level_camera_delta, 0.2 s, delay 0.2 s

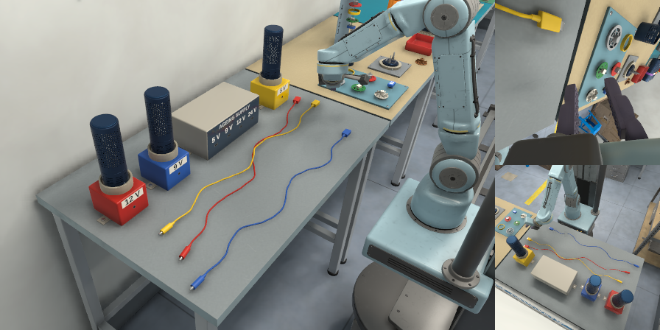R 290 677 1254, 21 74 64, -4 -65 76, 29. Camera 773, 2 63 78, 100 -3 0

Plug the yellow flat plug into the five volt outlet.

R492501505506529518500
